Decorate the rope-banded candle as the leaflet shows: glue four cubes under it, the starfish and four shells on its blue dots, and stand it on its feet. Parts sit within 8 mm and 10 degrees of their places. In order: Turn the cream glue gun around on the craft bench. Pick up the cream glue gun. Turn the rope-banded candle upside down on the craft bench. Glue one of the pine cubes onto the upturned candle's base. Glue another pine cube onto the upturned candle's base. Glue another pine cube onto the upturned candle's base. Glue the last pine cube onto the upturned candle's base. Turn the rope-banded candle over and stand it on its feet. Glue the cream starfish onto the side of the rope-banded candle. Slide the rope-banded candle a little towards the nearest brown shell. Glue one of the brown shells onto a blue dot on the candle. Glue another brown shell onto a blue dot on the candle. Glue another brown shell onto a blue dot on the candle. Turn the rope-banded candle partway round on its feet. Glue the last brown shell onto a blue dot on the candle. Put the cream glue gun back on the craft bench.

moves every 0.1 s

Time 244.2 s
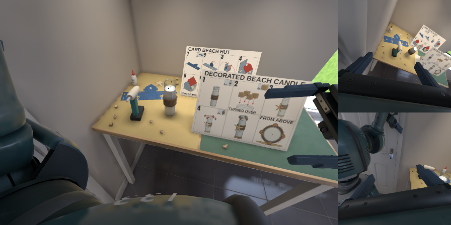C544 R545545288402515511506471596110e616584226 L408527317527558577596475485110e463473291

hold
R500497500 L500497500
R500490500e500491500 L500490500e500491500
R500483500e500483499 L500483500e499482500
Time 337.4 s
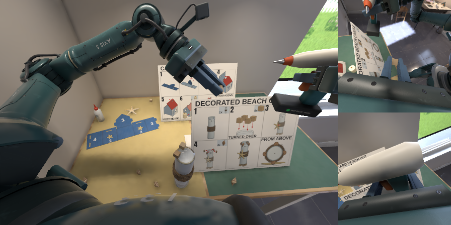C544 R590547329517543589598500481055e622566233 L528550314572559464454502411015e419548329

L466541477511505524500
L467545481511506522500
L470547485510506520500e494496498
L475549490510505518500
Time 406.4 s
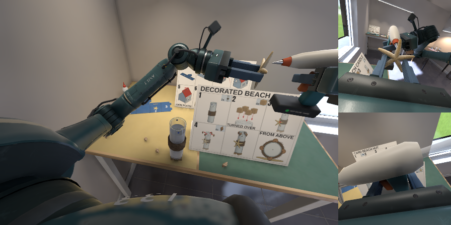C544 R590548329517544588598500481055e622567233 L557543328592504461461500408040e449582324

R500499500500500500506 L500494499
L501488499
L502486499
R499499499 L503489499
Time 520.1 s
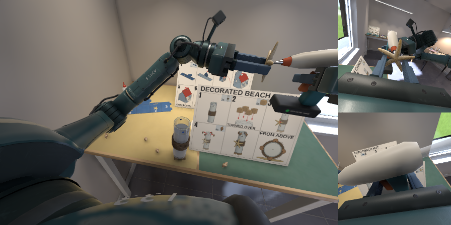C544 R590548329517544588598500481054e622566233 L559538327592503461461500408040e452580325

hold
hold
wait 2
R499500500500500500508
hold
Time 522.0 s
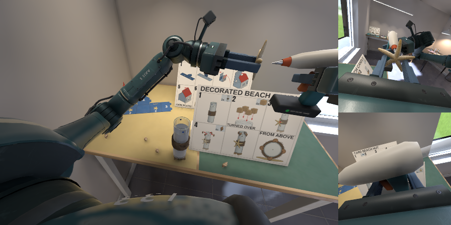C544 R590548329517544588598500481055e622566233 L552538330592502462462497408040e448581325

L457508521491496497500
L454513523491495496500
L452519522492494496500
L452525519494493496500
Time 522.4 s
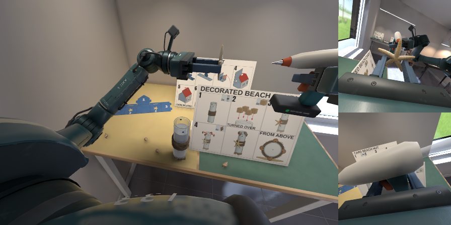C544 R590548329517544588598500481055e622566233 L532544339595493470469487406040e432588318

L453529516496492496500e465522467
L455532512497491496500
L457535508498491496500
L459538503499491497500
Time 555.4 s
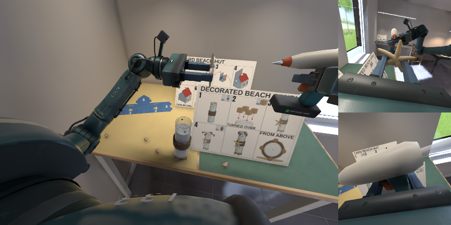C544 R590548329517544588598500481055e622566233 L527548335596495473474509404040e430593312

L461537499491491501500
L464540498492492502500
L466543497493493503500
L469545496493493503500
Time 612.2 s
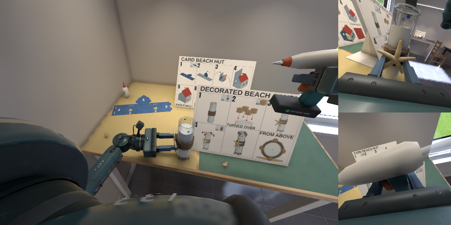C544 R590548329517544588598500481055e622566233 L507617328600503506506500400045e422615256

L500500500500500500511
hold
hold
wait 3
L500500499500500500532
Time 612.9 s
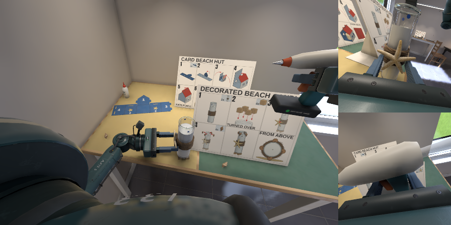C544 R590548329517544588598500481055e622566233 L508617328600503506506500400056e422615256

hold
hold
hold
hold
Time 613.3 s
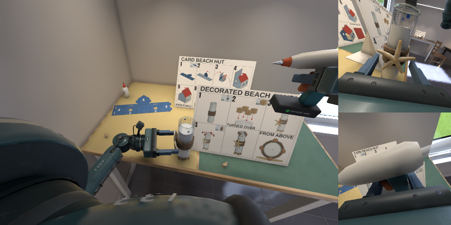C544 R590548329517544588598500481055e622566233 L508617328600503506506500400083e422615256

hold
hold
hold
L504500500
L511500501
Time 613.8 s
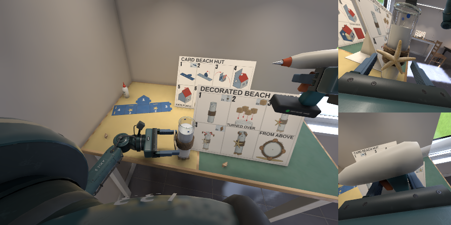C544 R590548329517544588598500481055e622566233 L509617328600503506506500400088e423615256

L516500501
L518500501
L517501501
L516501500
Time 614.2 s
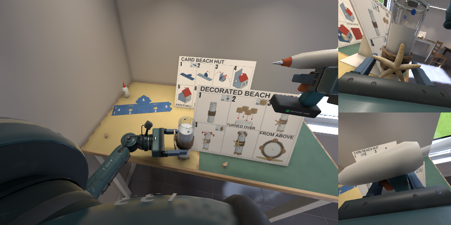C544 R590548329517544588598500481055e622566233 L516618329600503506506500400088e426616259

L512500500
L506500500
hold
hold
L499500500500500500476
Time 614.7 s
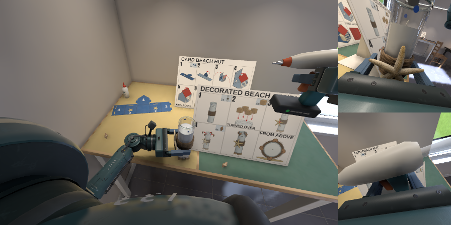C544 R590548329517544588598500481055e622566233 L518618329600503506506500400088e428617259

hold
hold
hold
hold
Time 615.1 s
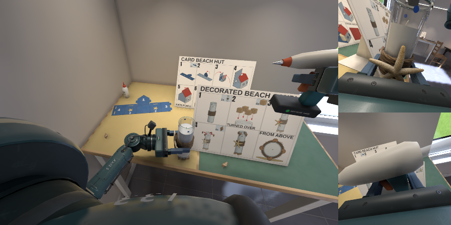C544 R590548329517544588598500481055e622566233 L518618329600503506506500400070e428616259

hold
L500500500500500500492
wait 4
L499497500
L496495499
L489494497
L483495496
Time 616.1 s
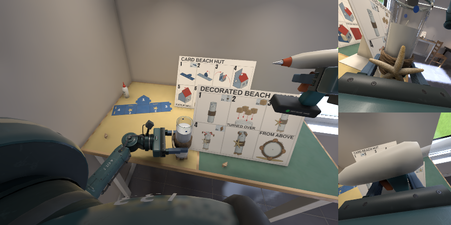C544 R590548329517544588598500481055e622566233 L515617328600504506506500400070e426616259

L480496495
L481498495
L487500496
L493502498
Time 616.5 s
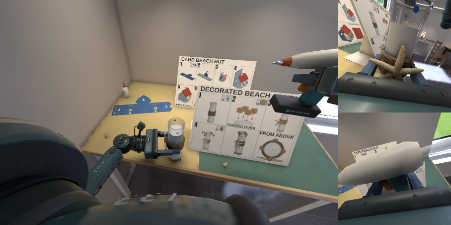C544 R590548329517544588598500481055e622566233 L509617326600504506506500400070e422614255

L497502499
L499502499
hold
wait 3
L500500500
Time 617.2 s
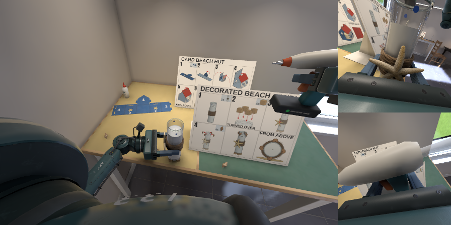C544 R590548329517544588598500481055e622566233 L508618326600503506506500400070e422614255

L500502500500500500521
hold
hold
hold
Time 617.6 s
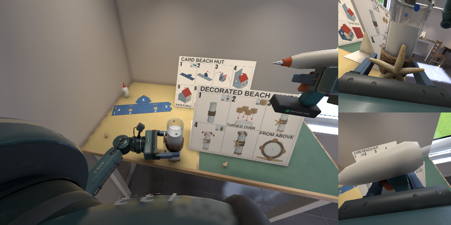C544 R590548329517544588598500481055e622566233 L508618326600503506506500400091e422614255

L498500500
L489500499
L479499498
L472499498
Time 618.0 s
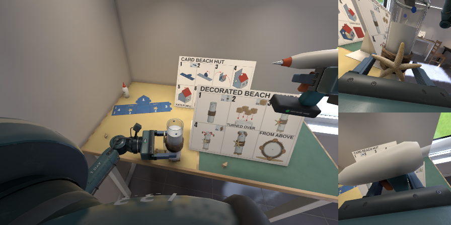C544 R590548329517544588598500481055e622566233 L504618326600503506506500400091e419613254

L471499498
L471499498
L473499499502500500500
L479500500510500500500
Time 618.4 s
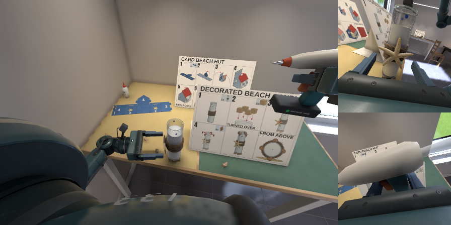C544 R590548329517544588598500481055e622566233 L492618325600504506506501400091e414610251

L487501501518501501500
L494502504524502503500e506504502
L497504508528502504500
L501506512529502506500
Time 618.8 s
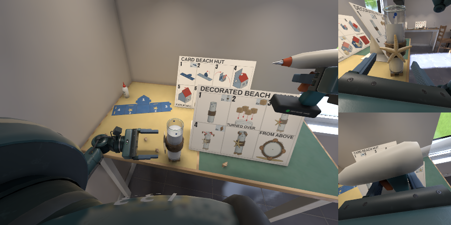C544 R590548329517544588598500481055e622566233 L488619327600506505503533406091e415611251

L506508516528502507500
L512510521527503509500
L518511527527503511490
L523510535525503514500
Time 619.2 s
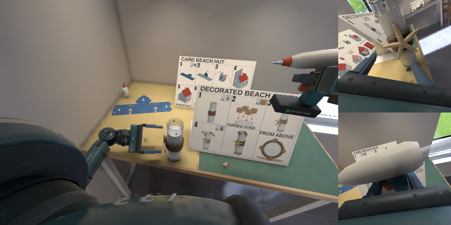C544 R590548329517544588598500481055e622566233 L493623336599516506493567427090e418613260

L526509540523503517482
L526505544520504520500e511495550
L522499546516505523489e511489556
L511490545513505526500e506480559
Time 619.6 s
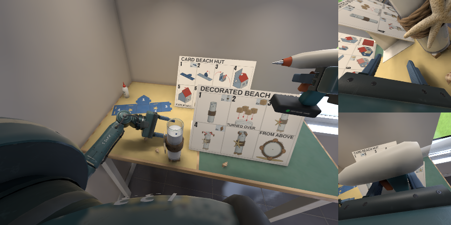C544 R590548329517544588598500481055e622566233 L503624354591541508468581450063e423611281

L498483542510504527489e501473557
L483476537509503527500e496469550
L472472532509502527497e491467541
L463469528511500525500e486468531
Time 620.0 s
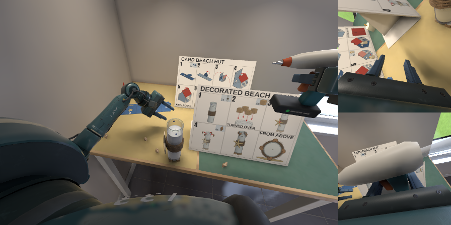C544 R590548329517544588598500481055e622566233 L498616370569571512436568463050e422599302

L458470525513498523500e482471521
L456472522515495521500e479476511
L456474520516493519500e478479505
L465479515514493515500e481485501
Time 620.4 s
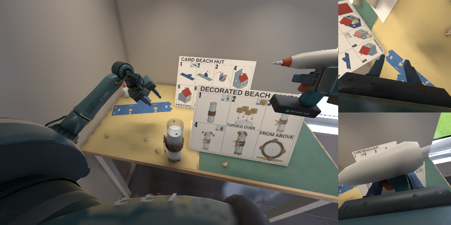C544 R590548329517544588598500481055e622566233 L480604380543585532419552471050e413588308

L476486510511495510500e487491499
L488493506506497505500
hold
L500500500
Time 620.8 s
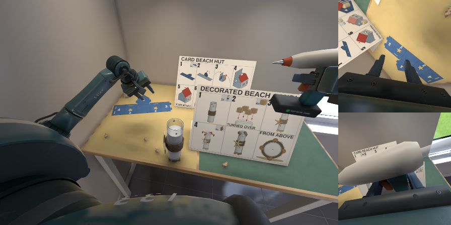C544 R590548329517544588598500481055e622566233 L474600382533584543416547472050e410585308

hold
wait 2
B501498499
B503491499
B505482500
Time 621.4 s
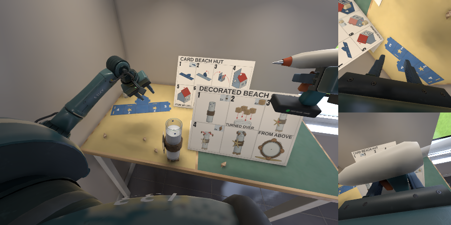C544 R590548329517544588598500481055e622566233 L474600382533584542416547472050e410585308

B506476500
B506474499
B505478499
B504485500
